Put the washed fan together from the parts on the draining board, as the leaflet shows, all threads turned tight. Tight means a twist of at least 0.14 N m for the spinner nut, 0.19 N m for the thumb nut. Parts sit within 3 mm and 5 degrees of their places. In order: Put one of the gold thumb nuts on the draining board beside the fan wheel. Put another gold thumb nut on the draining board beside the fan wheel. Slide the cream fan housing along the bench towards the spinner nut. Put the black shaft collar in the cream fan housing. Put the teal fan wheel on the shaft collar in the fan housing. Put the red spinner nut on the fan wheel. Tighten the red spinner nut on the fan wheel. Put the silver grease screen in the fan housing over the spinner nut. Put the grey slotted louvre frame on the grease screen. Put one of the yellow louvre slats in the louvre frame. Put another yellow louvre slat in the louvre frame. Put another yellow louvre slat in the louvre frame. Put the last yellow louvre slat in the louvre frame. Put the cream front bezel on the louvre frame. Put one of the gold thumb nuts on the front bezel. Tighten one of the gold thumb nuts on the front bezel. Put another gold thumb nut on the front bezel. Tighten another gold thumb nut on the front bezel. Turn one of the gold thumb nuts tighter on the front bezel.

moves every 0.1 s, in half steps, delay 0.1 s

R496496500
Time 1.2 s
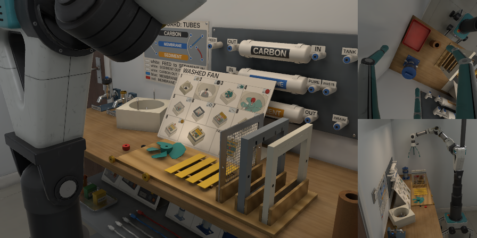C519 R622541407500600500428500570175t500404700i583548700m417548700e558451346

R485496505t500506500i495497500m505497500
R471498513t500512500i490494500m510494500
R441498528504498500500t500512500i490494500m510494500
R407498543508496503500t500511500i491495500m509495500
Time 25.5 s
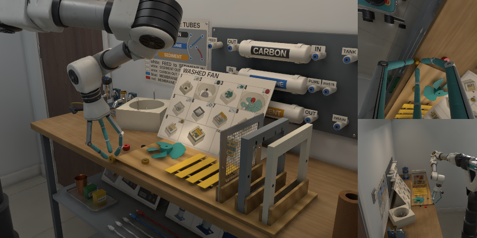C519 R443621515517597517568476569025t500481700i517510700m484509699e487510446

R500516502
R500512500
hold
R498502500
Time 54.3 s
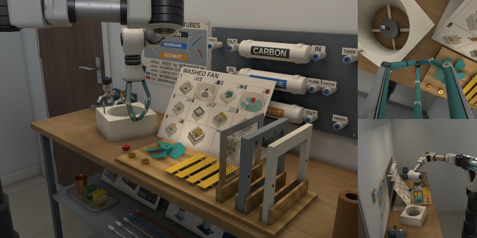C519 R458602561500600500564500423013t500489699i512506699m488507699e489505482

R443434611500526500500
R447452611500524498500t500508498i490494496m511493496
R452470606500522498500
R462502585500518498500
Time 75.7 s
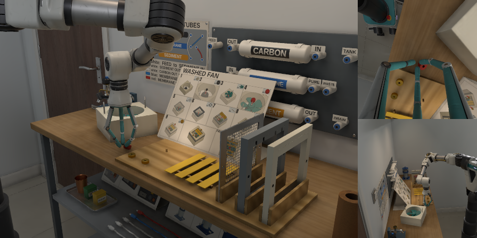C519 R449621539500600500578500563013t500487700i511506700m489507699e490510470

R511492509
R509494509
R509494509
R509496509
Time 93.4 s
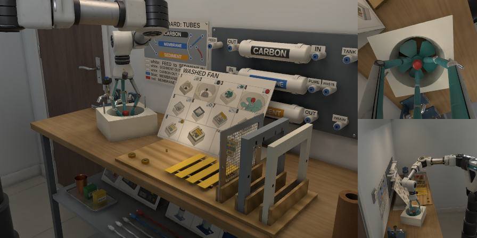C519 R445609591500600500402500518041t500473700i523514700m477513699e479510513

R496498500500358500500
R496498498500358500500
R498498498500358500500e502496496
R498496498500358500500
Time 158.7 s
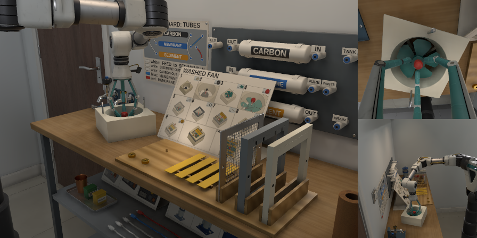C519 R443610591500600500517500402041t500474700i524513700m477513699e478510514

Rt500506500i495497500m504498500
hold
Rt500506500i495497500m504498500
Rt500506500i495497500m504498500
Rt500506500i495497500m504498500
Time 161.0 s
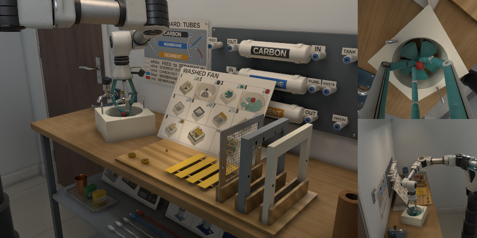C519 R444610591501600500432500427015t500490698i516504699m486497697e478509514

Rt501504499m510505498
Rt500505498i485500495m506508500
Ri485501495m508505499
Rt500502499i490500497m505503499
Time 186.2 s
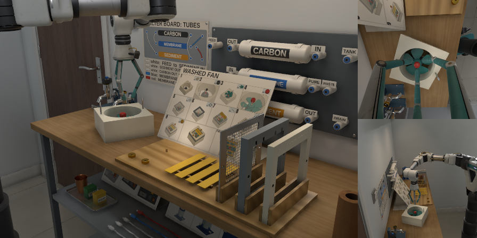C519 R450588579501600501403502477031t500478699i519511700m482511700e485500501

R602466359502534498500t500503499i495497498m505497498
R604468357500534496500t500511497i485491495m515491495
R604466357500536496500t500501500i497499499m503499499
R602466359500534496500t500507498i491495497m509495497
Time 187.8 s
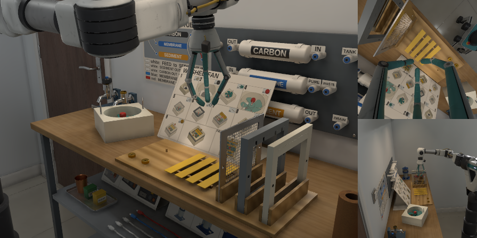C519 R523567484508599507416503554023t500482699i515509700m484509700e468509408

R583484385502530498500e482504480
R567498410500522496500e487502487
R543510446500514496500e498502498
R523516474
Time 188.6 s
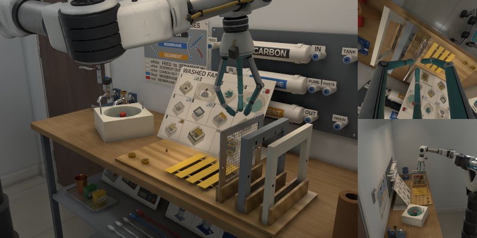C519 R540568464511599507427503569023t500482699i515509700m484509700e463511402

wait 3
R498496504
hold
hold
R496498502
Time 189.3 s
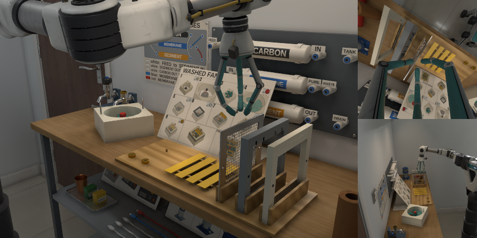C519 R540567464511599507427503569023t500482699i515509700m484509700e463511402

hold
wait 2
R500504500502502502500
R502514500502502504500
R502526502504502504500
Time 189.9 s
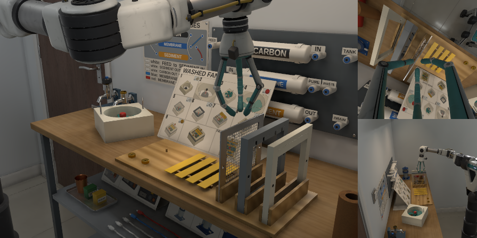C519 R540568464510599508428502569023t500482699i515509700m484509700e463511402

R502534502504500504500
R502536502
R502532502502500502500
R500526502
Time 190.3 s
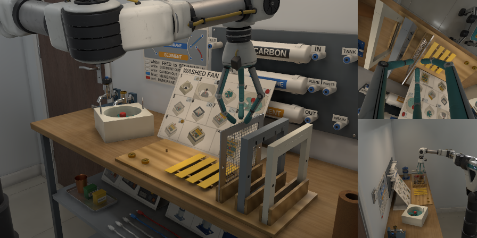C519 R540574464508599509428499569023t500482699i515509700m484509700e464511403

R500520502
R498512502
hold
hold
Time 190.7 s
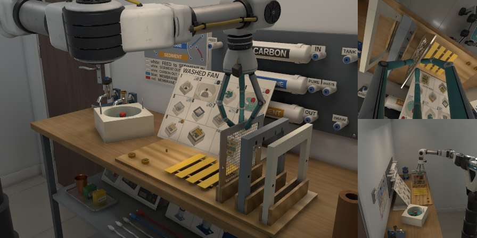C519 R541578465507599510428499569023t500482699i515509700m484509700e464511403

Rt500502500i497498500m503499500
Rt500504500i495497500m504498500
Rt500504500m504497500
Rt500504500i495497500m504497500
Rt500504500i495497500m504497500
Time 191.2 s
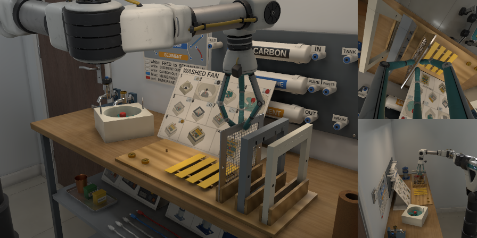C519 R541578465507599510428499569015t500486699i511506700m488507700e464511403

Rt500504500i495497500m505498500
Rt500504500i495497500m505498500
Rt500499500i499499500m505498500
Rt500499500m505497500
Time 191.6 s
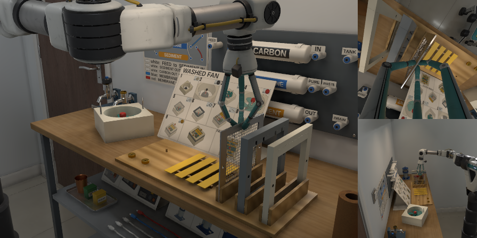C519 R541578465507599510428499569005t500489700i506504700m493505700e464511403

Rt500507498i492495496m506496497
Rt500518493i478487489m519488489
Rt500527488i466481481m530482481
Rt500528487i464479479m533480480
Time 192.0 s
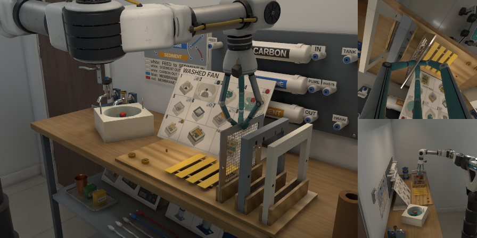C519 R541578465507599509428499569001t500491699i505503699m496503699e464511403

hold
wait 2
R496490502
R496482502e505504507
R496464500e509500509
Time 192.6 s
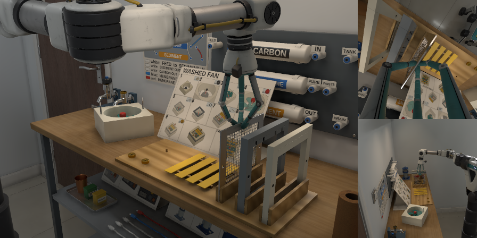C519 R541578465507599510428499569000t500492698i504503699m497503699e464511403

R498444502e511498511
R493424505498496498500e511494511
R489412511498492496500
R475420528495480493500
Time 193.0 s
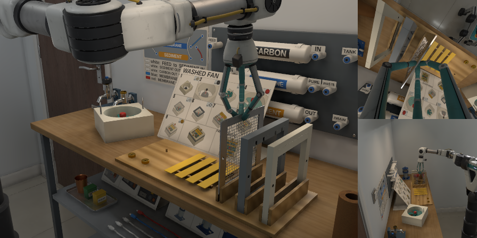C519 R541572465507599509428499569000t500492698i504503699m497503699e464511404

R462436543491468489500
R448458561488454483500
R439474570488444479500e502498502
R435482574488440477500e498502498
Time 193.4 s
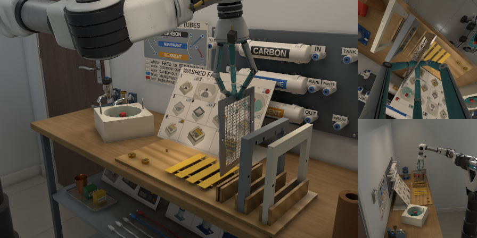C519 R536559471512599507418506556000t500492698i504503699m497503699e465509404

R435486572490438475500e495504493
R435490568493440471500e487506487
R438492564495440469500e483510484
R438492562497440468500
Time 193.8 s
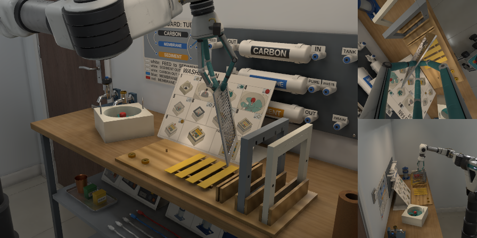C519 R527557483525597507406522524000t500492698i504503699m497503699e464509403

R438494556499442466500
R439498552503444464500
R439498548506444462500
R437500546510444461500e438532452
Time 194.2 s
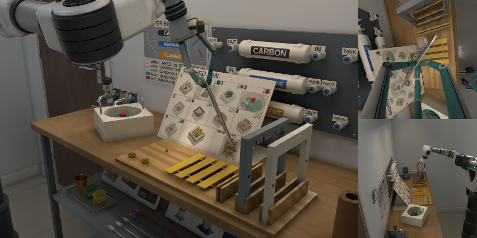C519 R518556493540590517409541492000t500492698i504503699m497503699e460511399

R435500546514446461500e429536449
R433500546518446462500e417544448
R431500546520446462500e405546445
R427502547524446464500e397550448
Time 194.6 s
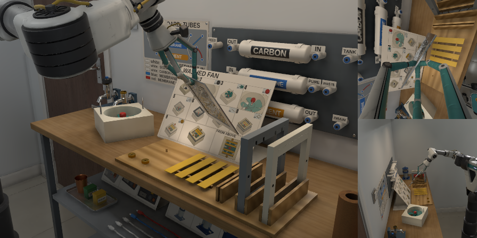C519 R509556502550578536427561469000t500492698i504503699m497503699e450516392

R423502549526448464500
R421504553529448467500e396528456
R420504555531448469500e414482458
R425506553531452473500e447430465
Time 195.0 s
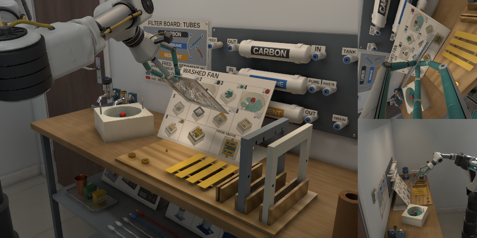C519 R496556512550561562453579460000t500492698i504503699m497503699e434523384

R433506550528456479500i466479479e486400479
R446508543524464484500e517398496
R460508536519472490500e549372515
R473508530515480491500e579346536
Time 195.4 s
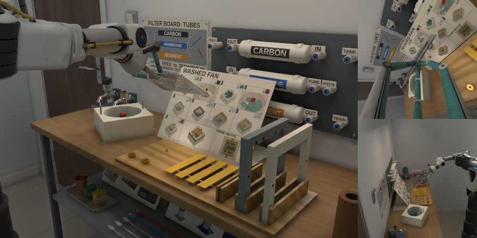C519 R484556522538544582475590463000t500492698i504503699m497503699e428512379

R473508532515482491500e603334560
R461512546519474492500
R448518561523466492500
R439528574529456493500
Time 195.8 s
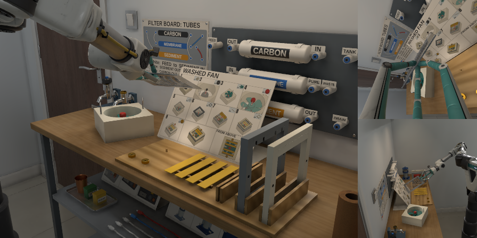C519 R479557526529535589484594468000t500492698i504503699m497503699e441488386

R436536582531448493500
R437544590533442493500
R442552599531440495500
R450562606530438499500
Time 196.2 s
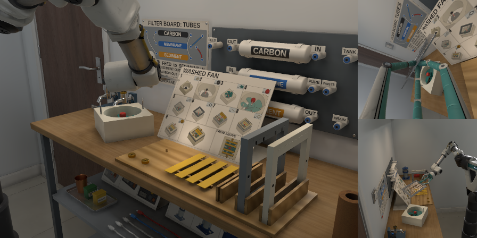C519 R468561540504518598495598482000t500492698i504503699m497503699e463487403

R455568610528438501500
R461574609524440502500
R468574603520444504500
R474570582516456504500
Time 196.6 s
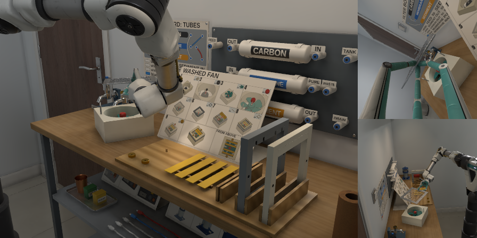C519 R458572558469502595499600498000t500492698i504503699m497503699e481503429

R482562559512468503500
R487546531
R493528513
R496514502
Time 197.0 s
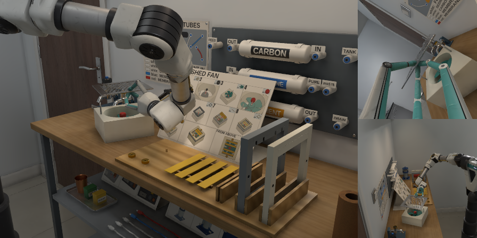C519 R454583569449494586497600505000t500492698i504503699m497503699e487517449

hold
hold
hold
hold
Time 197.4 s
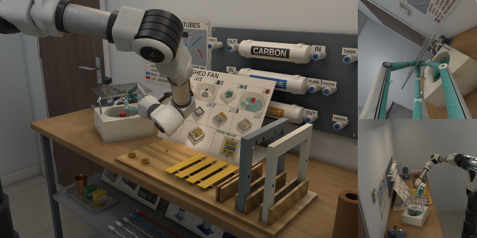C519 R454585569448494585497600505000t500492698i504503699m497503699e487518451

hold
R496496500
R496496498
R496496496
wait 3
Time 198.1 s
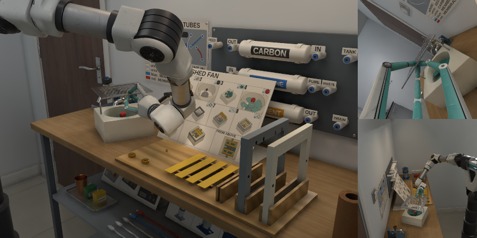C519 R454585569448494585497600505000t500492698i504503699m497503699e487518450

hold
R496502500
R496508500502500502500
R496518500
R496524500502500504500
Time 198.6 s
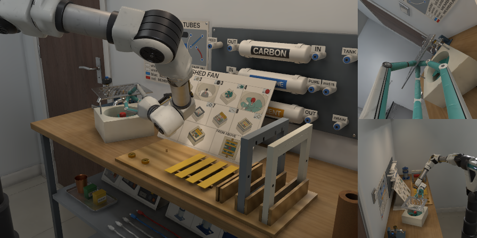C519 R454586569448493585496600505000t500492698i504503699m497503699e487519451

R496528500
R494528499502502504500e500520524
R496526500
R496522500
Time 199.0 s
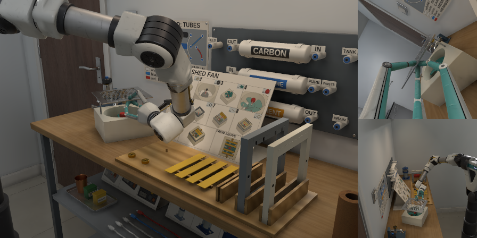C519 R453591569449492586494600506000t500492698i504503699m497503699e487522454

R496516500
R496510498
R496504500
hold
